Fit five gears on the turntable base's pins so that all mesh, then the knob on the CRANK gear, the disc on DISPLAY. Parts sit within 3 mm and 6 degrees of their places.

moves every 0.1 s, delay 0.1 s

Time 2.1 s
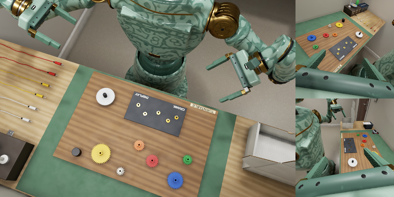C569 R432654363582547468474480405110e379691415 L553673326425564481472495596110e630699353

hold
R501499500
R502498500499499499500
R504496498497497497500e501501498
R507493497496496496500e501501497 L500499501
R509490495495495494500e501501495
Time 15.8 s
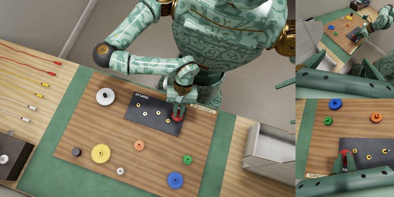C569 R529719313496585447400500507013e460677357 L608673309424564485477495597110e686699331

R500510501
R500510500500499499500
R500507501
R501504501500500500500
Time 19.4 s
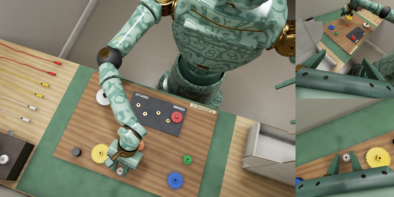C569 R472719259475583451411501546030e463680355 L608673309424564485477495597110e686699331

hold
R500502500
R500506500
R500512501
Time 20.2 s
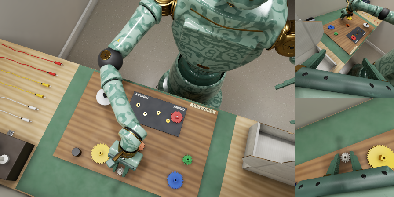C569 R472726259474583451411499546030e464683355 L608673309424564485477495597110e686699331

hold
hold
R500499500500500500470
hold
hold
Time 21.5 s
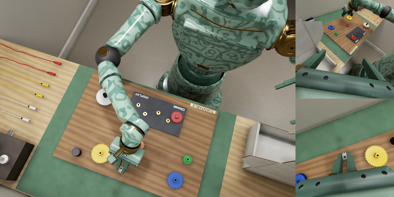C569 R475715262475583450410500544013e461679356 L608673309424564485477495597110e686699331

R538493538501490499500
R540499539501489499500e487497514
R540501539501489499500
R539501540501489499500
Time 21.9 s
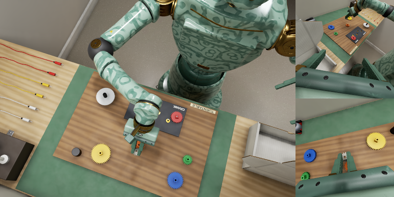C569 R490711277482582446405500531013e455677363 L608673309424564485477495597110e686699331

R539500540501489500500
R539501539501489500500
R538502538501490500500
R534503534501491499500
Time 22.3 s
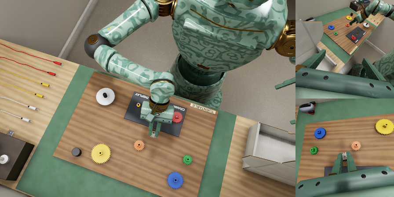C569 R506711294491582444401500516013e452676366 L608673309424564485477495597110e686699331

R527504528501493499500
R520506521501494499500
R516509516500495500500
R511511511
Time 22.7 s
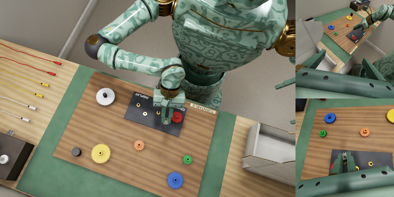C569 R517713306497583444400500505013e452676365 L608673309424564485477495597110e686699331

R505512505500499500500
R502510502
hold
hold
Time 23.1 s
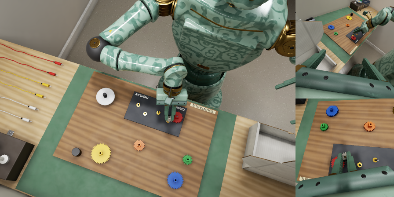C569 R520717309499583444400500502013e453680365 L608673309424564485477495597110e686699331

hold
R499502500
R499504500500499500500
R499507501
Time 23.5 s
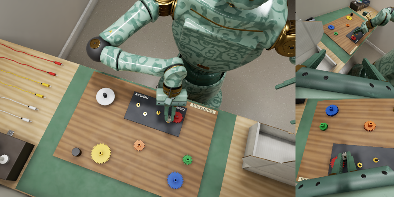C569 R520718309499583444400500502013e453680365 L608673309424564485477495597110e686699331

R500508501
R500509501
R500509500
R500509500
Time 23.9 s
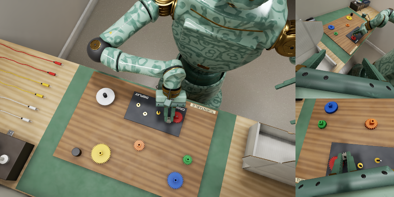C569 R520722309499583444400500501013e453683366 L608673309424564485477495597110e686699331

R500507500
R500504501
hold
hold
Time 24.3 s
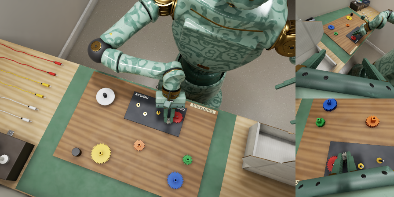C569 R519725309499583444400500501013e453685367 L608673309424564485477495597110e686699331

hold
R500499500500500500510
R500499500500500500509
hold
hold
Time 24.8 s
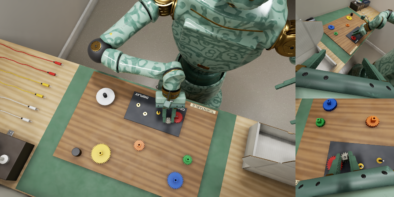C569 R519725309499583444400500501022e453685367 L608673309424564485477495597110e686699331

R500497501
R500491501
R496483498500502500500
R490474495500505500500
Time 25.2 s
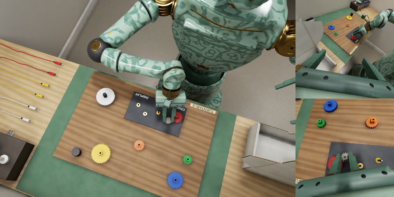C569 R519722309499583444400500502022e453684366 L608673309424564485477495597110e686699331

R480474490500509500508
R470481486500514500500
R464489484501517500500
R463494483501517500500
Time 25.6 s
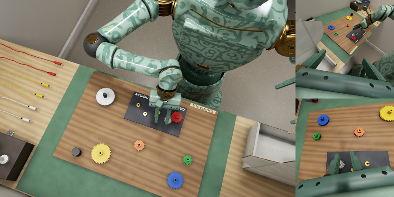C569 R510713304491583445402500517030e451676367 L608673309424564485477495597110e686699331

R463498483500517500500
R463499483500517500500
R463500484500517500500
R463500484500517500500
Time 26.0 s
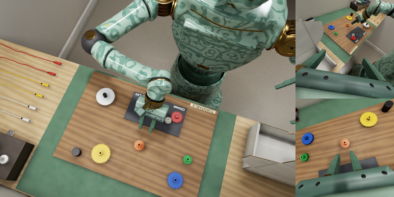C569 R494712296478584450409501541030e450674368 L608673309424564485477495597110e686699331

R463500484500517501500
R463500484500517501500
R464500484500517500500
R464499484500517500500
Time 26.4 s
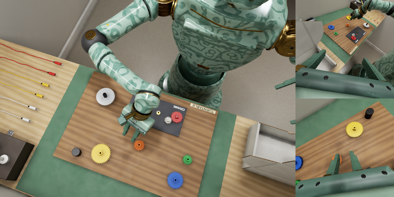C569 R479713289466584457422501563030e450673368 L608673309424564485477495597110e686699331

R464499484500517501500
R464500484500517501500
R465502485500516500500
R467504486499515500500
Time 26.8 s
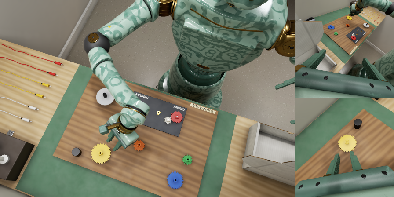C569 R463713282457584468440500580030e453672364 L608673309424564485477495597110e686699331

R472506488499513501500
R478509490500510501500
R485511494500507501500
R493512497
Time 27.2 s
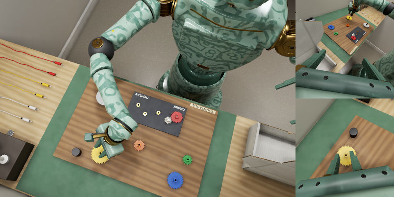C569 R452716277452585476455500589030e457673359 L608673309424564485477495597110e686699331

R499510499499501500500
hold
hold
hold
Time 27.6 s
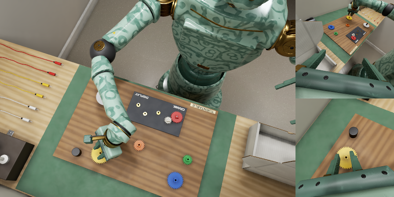C569 R451720276452584477457500590030e458675359 L608673309424564485477495597110e686699331

hold
R500506501
R500513501
R500516501
R500514501
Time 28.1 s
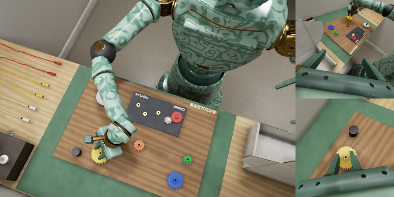C569 R451722276452584476457500590030e458676359 L608673309424564485477495597110e686699331

R500509501
hold
hold
R501499500500500500470
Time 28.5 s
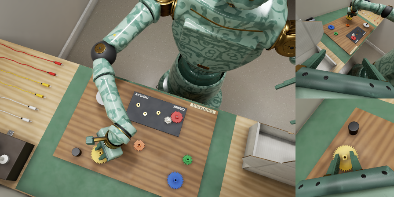C569 R451727276452584476457500590030e458678359 L608673309424564485477495597110e686699331

hold
hold
hold
R500498501
R500492501
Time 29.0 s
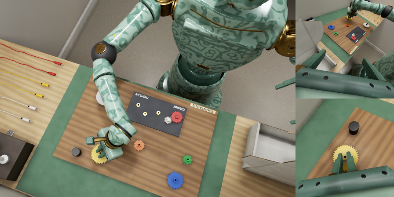C569 R451727276452584477457500590013e458678359 L608673309424564485477495597110e686699331

R501485501
R505473504500498500500
R512465509500495500500
R525469518500491500500
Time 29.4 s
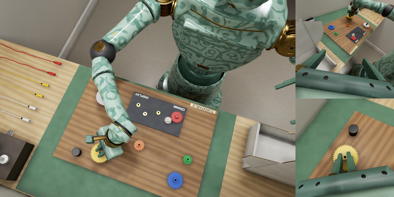C569 R452721277452584476456500590013e457676359 L608673309424564485477495597110e686699331

R537480526501487500500
R543490530501485500500
R545496532501484500500
R546499533501484499500
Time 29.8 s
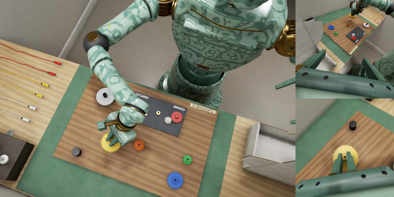C569 R466711286456584467441500581013e452671365 L608673309424564485477495597110e686699331

R547501533501484499500
R547501532501484499500
R547500532501484500500
R546501532501484500500
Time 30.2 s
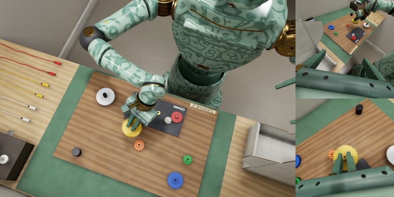C569 R485711300465584458424500565013e449671369 L608673309424564485477495597110e686699331

R545502531500484499500
R537504526500487499500
R529505521501490499500
R522507515501492500500
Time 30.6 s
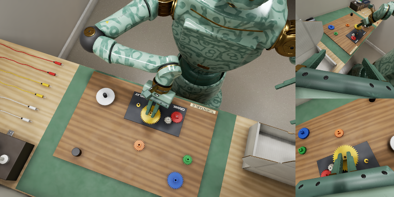C569 R502712313475584451412501547013e450670368 L608673309424564485477495597110e686699331

R517509511501494500500
R510512507
R504512504
R501508502
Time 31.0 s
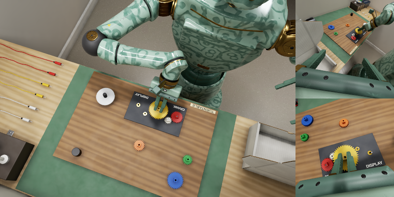C569 R509716318479584451408500539013e452671366 L608673309424564485477495597110e686699331

hold
hold
R500499500
R500500500499499500500
R500502500
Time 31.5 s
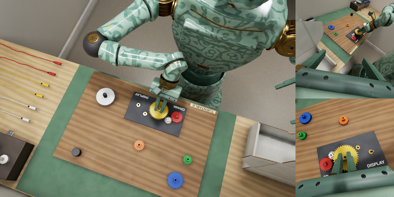C569 R509718318479584451408500539013e452673366 L608673309424564485477495597110e686699331

R500504500
R500506500
R500509500500499499500
R500510500
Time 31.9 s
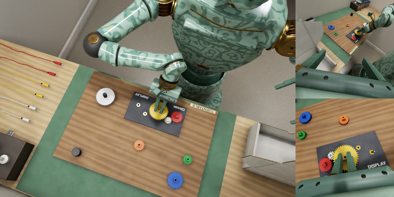C569 R509719318479584450408500538013e451675366 L608673309424564485477495597110e686699331

R500510500
R500509500
R500507500
hold
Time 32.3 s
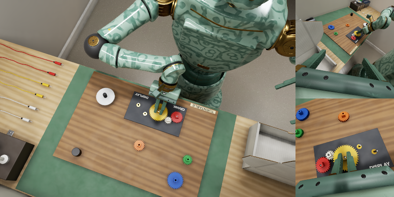C569 R509724318480584450407501537013e451679367 L608673309424564485477495597110e686699331

R500501500
hold
hold
R500500500500500500510
R500500500500500500509
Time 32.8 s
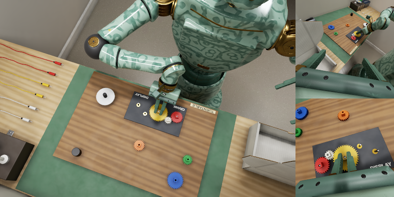C569 R509725318480584450407501538013e451679367 L608673309424564485477495597110e686699331

hold
hold
R500496501
R500490501
R503481495500500500508
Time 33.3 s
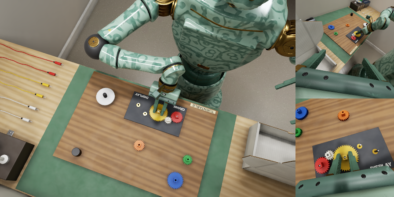C569 R509724318480584450407501538022e451679367 L608673309424564485477495597110e686699331

R508472486500499500500
R515472473500498500500
R522482461500496501500
R526491454500495500500
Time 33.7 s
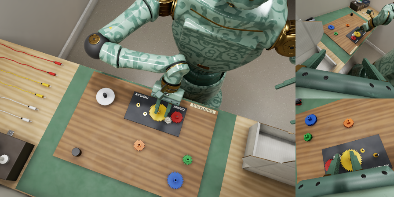C569 R513715312481584450407501536030e454672362 L608673309424564485477495597110e686699331

R528497451500495500500e532511472
R528499451500495500500
R528501451500495500500
R527502454499495500500
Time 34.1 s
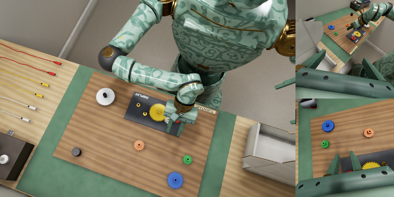C569 R524712292484585450405500530030e468674350 L608673309425564485477495597110e686699331

R524505458499495500500
R519506466499496500500
R515509474499497500500
R510512483
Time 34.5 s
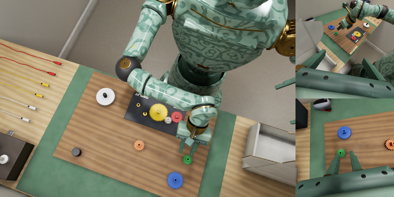C569 R535714275487585449403500524030e483677343 L608673309425564485477495597110e686699331

R505514491
R501511497499499500500
R500506500
hold
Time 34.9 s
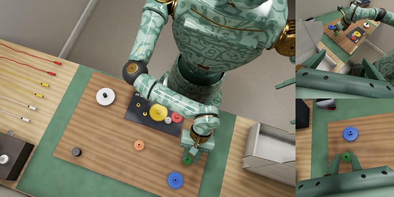C569 R538719270488585449403500522030e487681341 L608673309424564485477495597110e686699331

hold
hold
R500506501
R500512501
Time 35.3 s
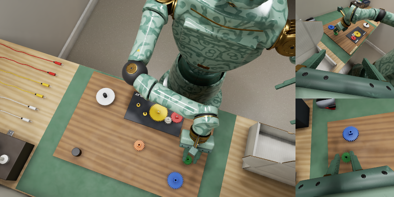C569 R538720270488585448402500522030e487681342 L608673309424564485477495597110e686699331

R499516501500500499500
R499514501
R499508501
hold
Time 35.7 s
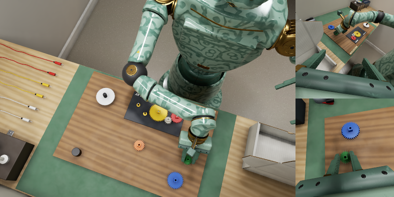C569 R537726270489585448402501522030e487685343 L608673309424564485477495597110e686699331

R500500500
R500500500500501500470
hold
hold
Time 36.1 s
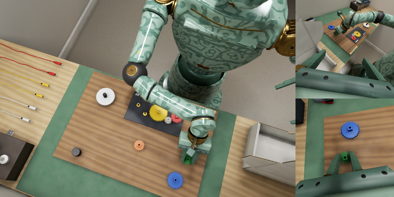C569 R537727270489585449403501523030e487685343 L608673309424564485477495597110e686699331

hold
hold
hold
R500498501
R500493501
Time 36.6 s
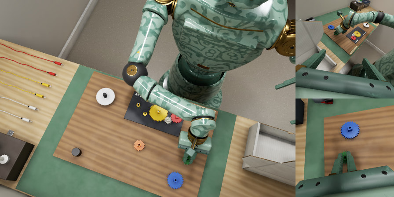C569 R537727270489585449403501523013e487685343 L608673309424564485477495597110e686699331

R500487501
R498476503
R493468508500499500500
R483469520
